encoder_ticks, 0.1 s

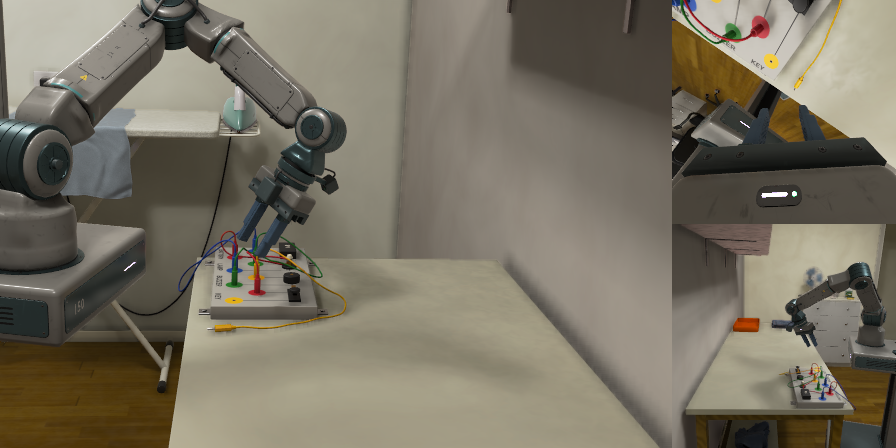R joints -72 54 -66 112 -138 -82 107, 381 167 153, -47 -13 -87, 75 -59 -31, 42. Torso joints 516. Camera 747 -1270 605, -15 95 -27, 99 17 4
1227,2664,1295,3327,483,1117,3263,42,516

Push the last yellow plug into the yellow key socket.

1233,2724,1301,3323,489,1105,3335,42,516
